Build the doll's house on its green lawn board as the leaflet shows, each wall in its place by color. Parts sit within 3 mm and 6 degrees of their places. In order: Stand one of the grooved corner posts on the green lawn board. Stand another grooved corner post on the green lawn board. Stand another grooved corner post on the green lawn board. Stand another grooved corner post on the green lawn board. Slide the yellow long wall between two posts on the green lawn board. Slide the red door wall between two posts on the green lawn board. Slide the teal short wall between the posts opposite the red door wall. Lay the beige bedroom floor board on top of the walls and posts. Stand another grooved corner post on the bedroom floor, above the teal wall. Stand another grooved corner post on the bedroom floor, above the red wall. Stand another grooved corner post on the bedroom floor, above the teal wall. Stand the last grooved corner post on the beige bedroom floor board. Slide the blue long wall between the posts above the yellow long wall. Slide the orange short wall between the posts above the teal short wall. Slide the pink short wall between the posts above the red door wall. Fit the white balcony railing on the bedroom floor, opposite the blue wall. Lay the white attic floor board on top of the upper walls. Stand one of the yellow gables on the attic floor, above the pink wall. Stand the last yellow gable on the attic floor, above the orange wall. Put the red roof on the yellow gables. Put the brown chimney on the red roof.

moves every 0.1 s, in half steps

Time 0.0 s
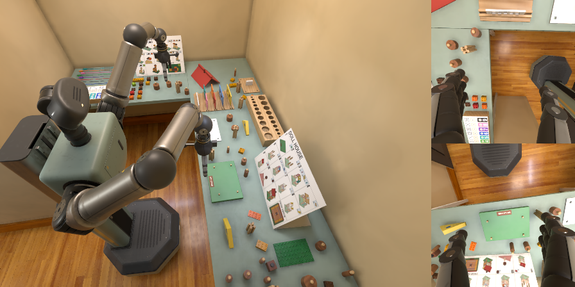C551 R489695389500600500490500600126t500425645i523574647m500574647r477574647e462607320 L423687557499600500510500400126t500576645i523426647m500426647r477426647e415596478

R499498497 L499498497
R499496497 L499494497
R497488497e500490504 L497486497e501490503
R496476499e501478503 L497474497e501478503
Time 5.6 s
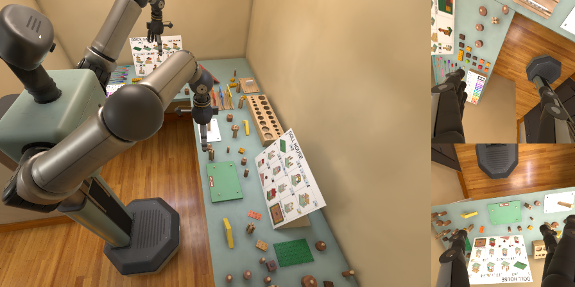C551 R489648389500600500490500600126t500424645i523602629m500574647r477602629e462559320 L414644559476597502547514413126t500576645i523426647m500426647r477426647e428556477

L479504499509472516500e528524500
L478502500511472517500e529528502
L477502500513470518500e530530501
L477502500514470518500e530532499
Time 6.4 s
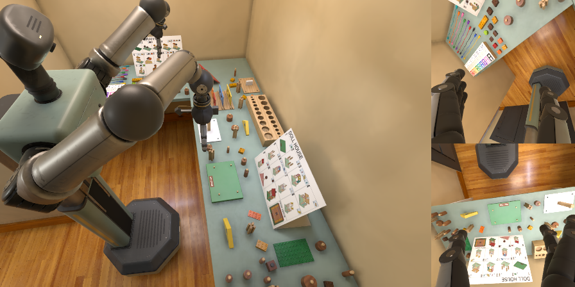C551 R489648389500600500490501600126t500424645i523602629m500574647r477602629e462559320 L404646560450586505572546448126t500576645i523426647m500426647r477426647e441569475

L475498499524466522500e531544497
L475498499528466521500e532548495
L477498500530468522500e530550494
L477496500532468523500e527552495
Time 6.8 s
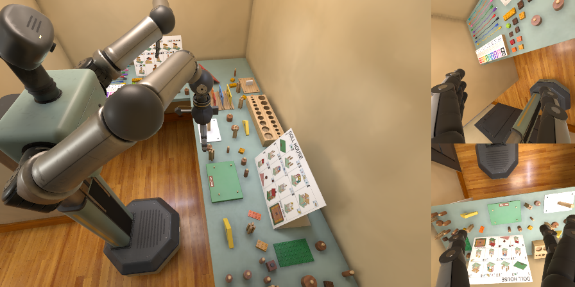C551 R489648389500600500490501600126t500424645i523602629m500574647r477602629e462559320 L399646560434575507573565478126t500576645i523426647m500426647r477426647e448578473

L477494500536468524500e527556495
L478494500538470523500e526558495
L479494499540472524500e524562492
L481494499542472525500e524566494
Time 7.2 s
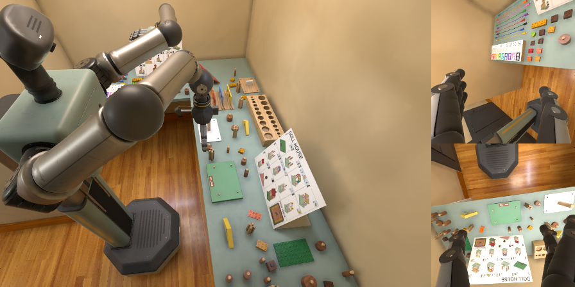C551 R489648389500600500490500600126t500424645i523602629m500574647r477602629e462559320 L394644561420560510561578515126t500576645i523426647m500426647r477426647e454591472

L482494497546474524500e518568492
L484492498549476523500e518568492
L484492498551478524500e515570493
L485492499553482524500e510576491
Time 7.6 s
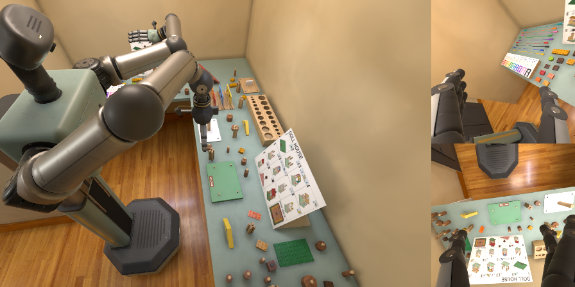C551 R489648389500600500490500600126t500424645i523602629m500574647r477602629e462559320 L391643561409540512540574553126t500576645i523426647m500426647r477426647e458606470

L490492498555486525500e507578488
L490492498557488524500e502578490
L490492498559492525500e498582489
L489490500562498523500e494586487
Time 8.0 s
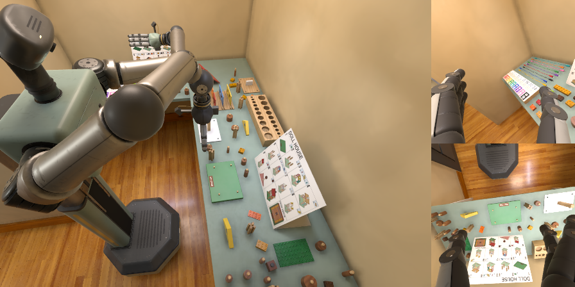C551 R489648389500600500490500600126t500424645i523602629m500574647r477602629e462559320 L389641562403516517523550584126t500576645i523426647m500426647r477426647e459623467

L489488502560502523500e487584489
L488484504558508522500e482586487
L490480509552516520500e476588484
L493474512547522518500e472586485
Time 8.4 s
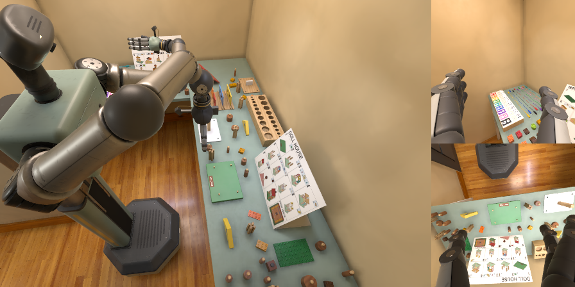C551 R489648389500600500490500600126t500424645i523602629m500574647r477602629e462559320 L387637564403492525523514596126t500576645i523426647m500426647r477426647e455642463

L496466516543526516500e465584485
L503458520537532516500e459584484
L514452520530536518500e453580482
L527448519523540517500e448578480
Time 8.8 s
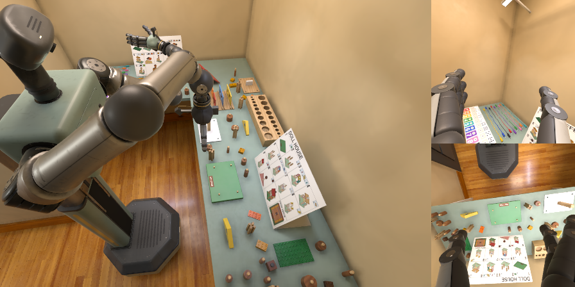C551 R489648389500600500490500600126t500424645i523602629m500574647r477602629e462559320 L388630568412474539542493591126t500576645i523426647m500426647r477426647e446661460

L542450518518544520500e441578480
L559456514514546520500e437574480
L574464507509548521500e429570477
L585474500505552521500e423566477
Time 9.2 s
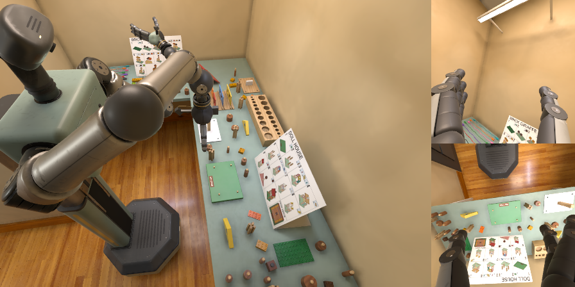C551 R489648389500600500490501600126t500424645i523602629m500574647r477602629e462559320 L402619573437455563574492567126t500576645i523426647m500426647r477426647e432677455

L597486492502552522500e419562478
L607502483498552523500e415558476
L611520472491552522500e411552475
L616538460486554525500e405546475
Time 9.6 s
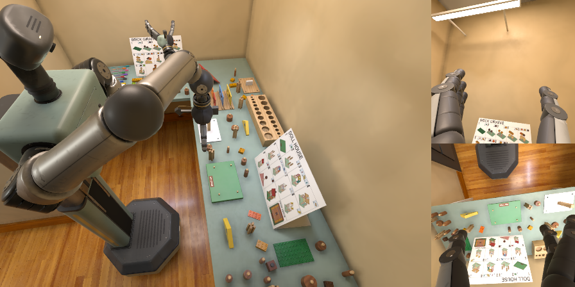C551 R489648389500600500490501600126t500424645i523602629m500574647r477602629e462559320 L427620570475450583594507533126t500576645i523426647m500426647r477426647e414689449

L614556449484554526500e401538473
L610576437479552526500e399532474
L606592425474550529500e397524474
L593608413470548529500e394516475
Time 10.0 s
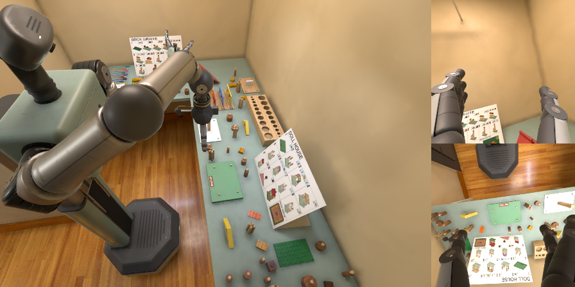C551 R489648389500600500490501600126t500424645i523602629m500574647r477602629e462559320 L453637557518464591595529492126t500576645i523426647m500426647r477426647e392697443

L579624399466546532500e392508474
L563636385462544533500e392500474
L550646369459544536500e391492476
L542648351459546540500e392484487
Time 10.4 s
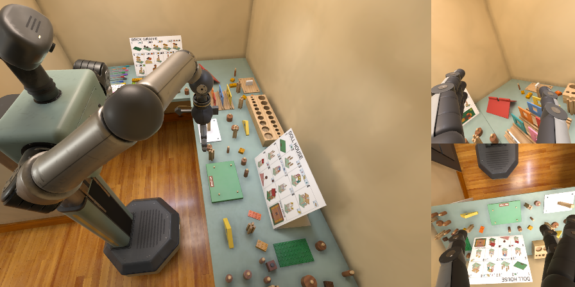C551 R489648389500600500490501600126t500424645i523602629m500574647r477602629e462559320 L467664537549493587581541457126t500576645i523426647m500426647r477426647e368697437

L554648319464556550500e397474517
L577616315480566552500e431470564
L592566353504564544500e481474600
L595524401522558532500e520478617
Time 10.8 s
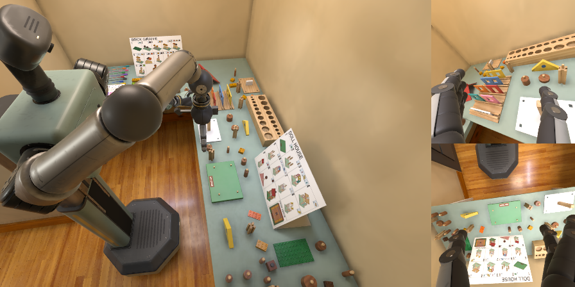C551 R488648389500600500490500600126t500424645i523602629m500574647r477602629e462559320 L483694496577533554531554422126t500576645i523426647m500426647r477426647e353692447

L590504432531552525500e536474619
L579498449536548522500e544466615
L566500461539546521500e547458612
L554506471541542522500e547450608
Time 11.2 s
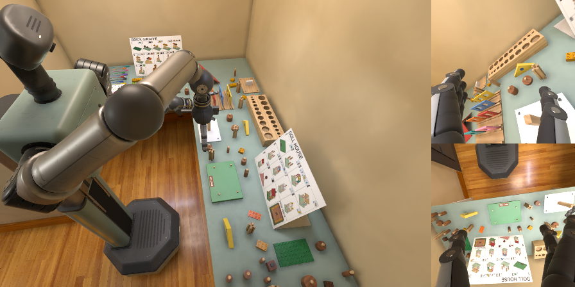C551 R489648390500600500490501600126t500424645i523602629m500574647r477602629e462560320 L501697484586538533492575434126t500576645i523426647m500426647r477426647e362685470

L542512486543538523500e548442599
L532516499546536526500e547434595
L526520510547536529500e548428589
L521520519551536530500e549424581
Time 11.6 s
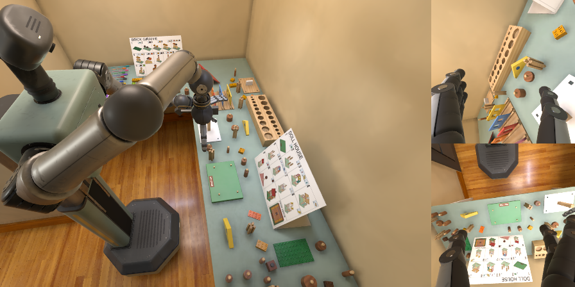C551 R489648389500600500490500600126t500424645i523602629m500574647r477602629e462560320 L509701483586546524462587468126t500576645i523426647m500426647r477426647e371672490

L518518526559540531500e550418572
R497498497 L515514529567548532500e552414565
L513508527571554533500e552414554
L508506518567556532500e547428539
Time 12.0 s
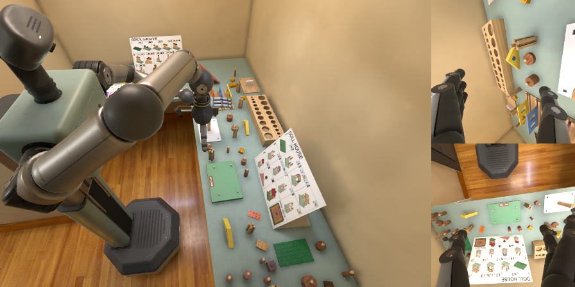C551 R489648389500600499490501600126t500424645i523602629m500574647r477602629e462559320 L512705489581556519441576527126t500576645i523426647m500426647r477426647e382653504

L505502508558554528500e541442526
L502502494548550525500e536454518
L503500482540546519500e534462513
L501500470532544518500e531474508
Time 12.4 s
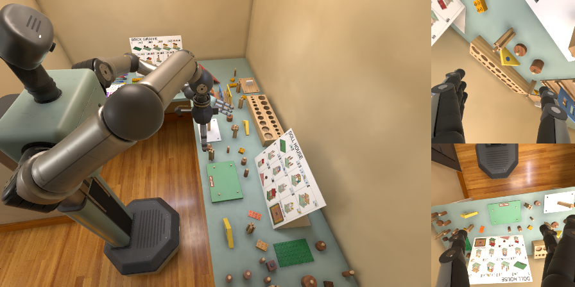C551 R489648389500600500490501600126t500424645i523602629m500574647r477602629e462559320 L513706489575564513449545573126t500576645i523426647m500426647r477426647e389642509

L499500463526542516500e530478505
L497500458520542514500e529480502
L493500457518540513500e527482502
L490500458518536513500e530482501
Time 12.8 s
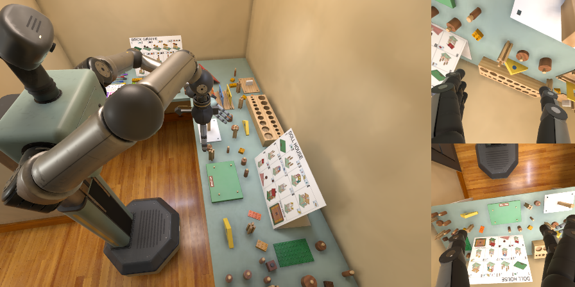C551 R489648389500600500490501600126t500424645i523602629m500574647r477602629e462559320 L513707481570572501471526592126t500576645i523426647m500426647r477426647e395637510

L490498460517536511500e528482500
L487498467517534511500e525478501
L483500472517534513500e523482500
L481498478517532513500e523478500
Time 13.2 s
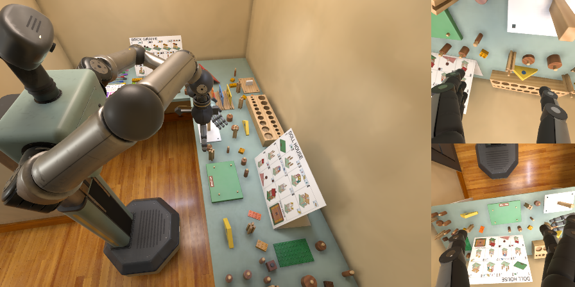C551 R489648389500600500490501600126t500424645i523602629m500574647r477602629e462559320 L510708474562578494495512599126t500576645i523426647m500426647r477426647e400632511

L477498481515532512500e519478501
L477496487515530512500e516476502
L475498493515528512500e517478500
L475496497515528510500e515480499
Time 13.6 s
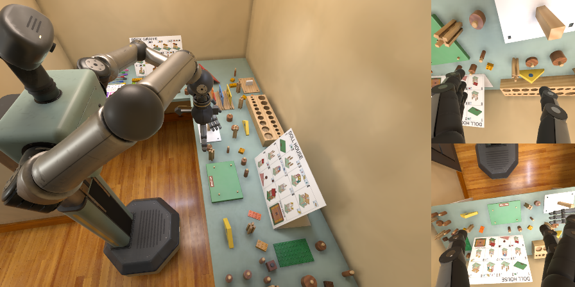C551 R489648389500600500490501600126t500424645i523602629m500574647r477602629e462559320 L505708471553584490517502599126t500576645i523426647m500426647r477426647e403627511

L473498498515528512500e513480501
L471496502515526512500e513476501
L470496506513522511500e511478500
L469494508513522511500e509482499
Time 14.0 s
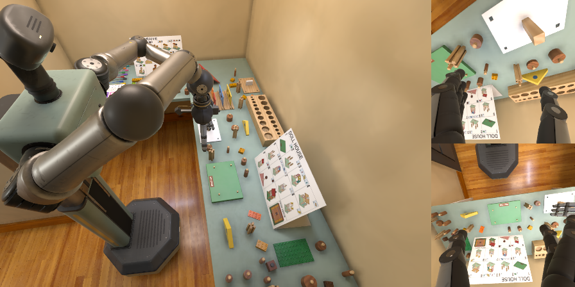C551 R489648389500600500490501600126t500424645i523602629m500574647r477602629e462559320 L500708472545589489534495594126t500576645i523426647m500426647r477426647e404622512

L470494510513522511500e509482499
L470494510510520512500e511476500
L472492513510518512500e509482499
L471490515511518511500e507484498
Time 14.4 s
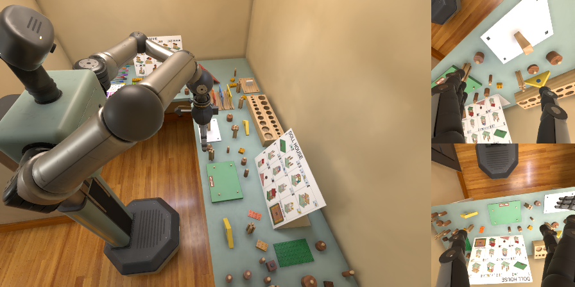C551 R489648389500600499490501600126t500424645i523602629m500574647r477602629e462560320 L493707475534594490551490586126t500576645i523426647m500426647r477426647e405617512

L469492514511518511500e506478500
L469492514508516512500e504482500
L471490515507514511500e504484500
L471492515507514511500e504482500
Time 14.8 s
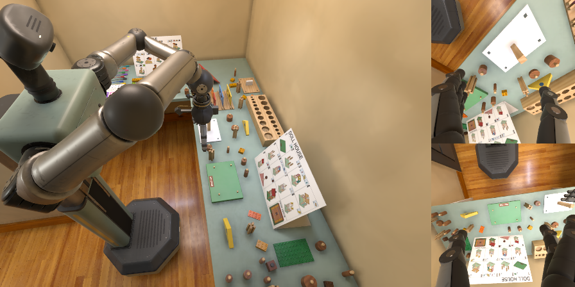C551 R489648389500600500490500600126t500424645i523602629m500574647r477602629e462559320 L487705478525597492562490578126t500576645i523426647m500426647r477426647e405613512

Re500500504 L472492517509512510500e504484500
Re497502503 L473490515507512509500e503484499
L473490513505512508500e501488498
L473488513505510508500e501486498
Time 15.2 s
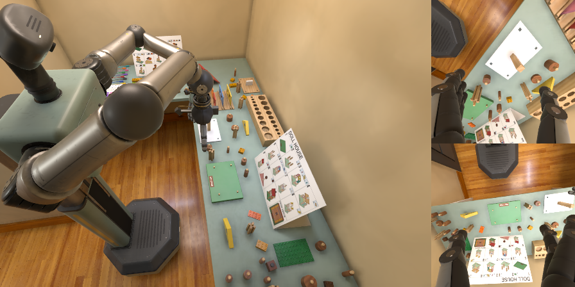C551 R489648389500600500490500600126t500424645i523602629m500574647r477602629e462559320 L481704481519598495569491572126t500576645i523426647m500426647r477426647e404610512

L473490513505510510500e505486498
L476490512505508508500e503486499
L478490513503508508500e500488500
L478490513503508508500e500490500
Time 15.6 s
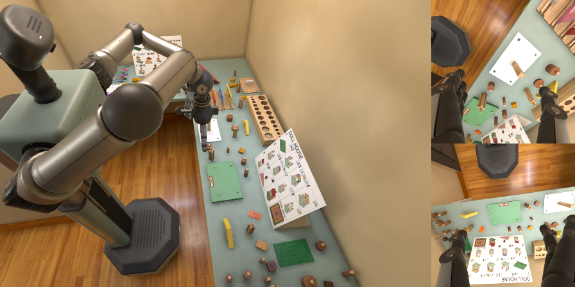C551 R489648389500600500490500600126t500424645i523602629m500574647r477602629e462559320 L476702485511599497575494566126t500576645i523426647m500426647r477426647e403607512

L479490511503506508500e503490499
L479492509503506508500e505490498
L482490508502506505500e503488497
L483492506502506505500
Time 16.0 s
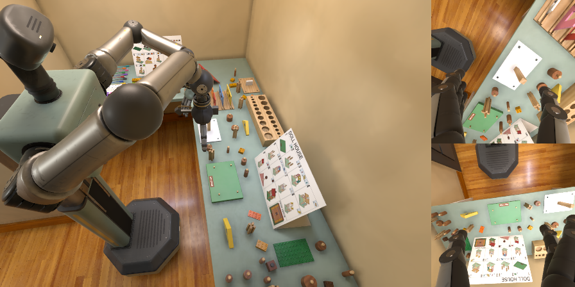C551 R489648389500600500490501600126t500424645i523602629m500574647r477602629e462559320 L471700488506600498578496562126t500576645i523426647m500426647r477426647e402605512

L483492506502504505500
L485492505502504505500
L488492504
L488494504501502503500
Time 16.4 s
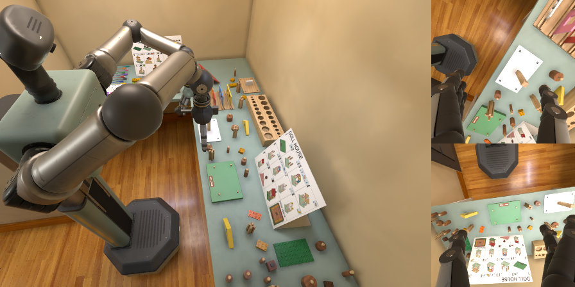C551 R489648389500600500490500600126t500424645i523602629m500574647r477602629e462559320 L468699489503600499580498560126t500576645i523426647m500426647r477426647e401604513

L488496504500504504500e508490497
L490494503
L494494500502502501500
L492496499
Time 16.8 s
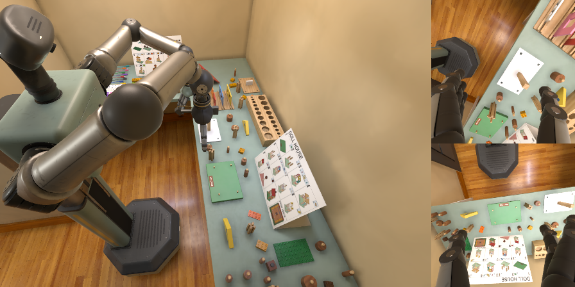C551 R489648389500600500490500600126t500424645i523602629m500574647r477602629e462559320 L467699490501600500581500558126t500576645i523426647m500426647r477426647e401603513

hold
L496498499499500502500
hold
hold
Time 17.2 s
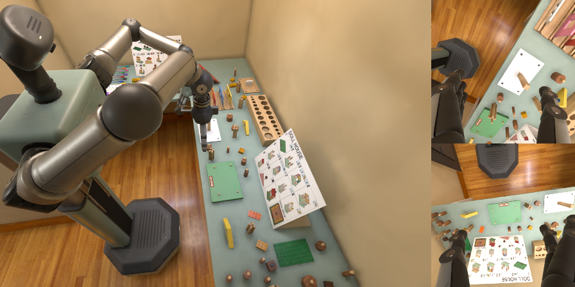C551 R489648389500600500490501600126t500424645i523602629m500574647r477602629e462559320 L466699491500600500581500558126t500576645i523426647m500426647r477426647e401603513

hold
hold
L497496497
L495494496
hold
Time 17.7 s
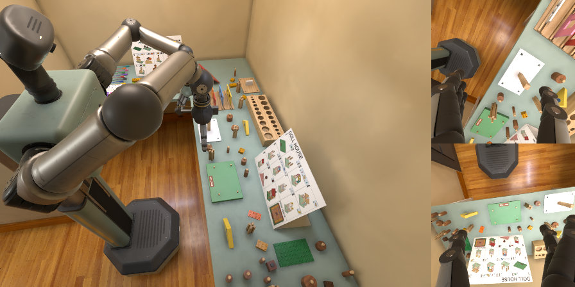C551 R489648389500600500490500600126t500424645i523602629m500574647r477602629e462559320 L466698490500600500581500558126t500576645i523426647m500426647r477426647e401603513

hold
hold
R500514472500508500500t500503500m500497500
R502534443500516500500t500506500m500494500
R509550416500526500500t500509500m500491500
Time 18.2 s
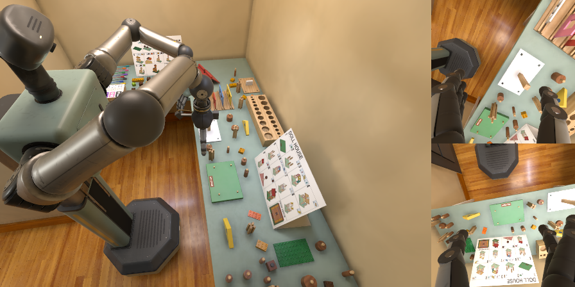C551 R489651384500600499496501600125t500428645i523602629m500570647r477602629e464561315 L466698491500600499581500558126t500576645i523426647m500426647r477426647e401603513

R510556401500532500500t500510500m500490500
R510562395500538500500t500510500m500490500
R508564394501542498500t500508499m500490499e512540413
R508566394501546498500t500506499m500489499e505540414
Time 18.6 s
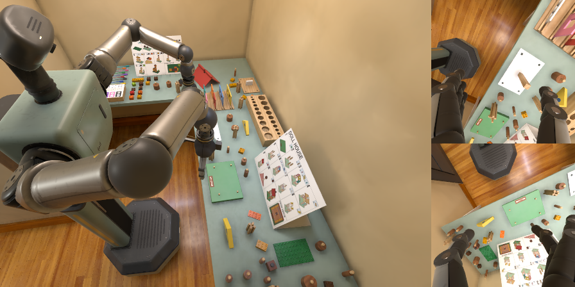C551 R492663365500600500520500598103t500438646i523602629m500559647r477602629e467570295 L466698490500600500582500558126t500576645i523426647m500426647r477426647e401603513

R509566392500548500500t500506500m500489500e500542416
R510566390500550500500t500507500m500489500e495546419
R512566391500550500500t500508500m500489500e489548421
R512566391500550500500t500509500m500489500e484550423
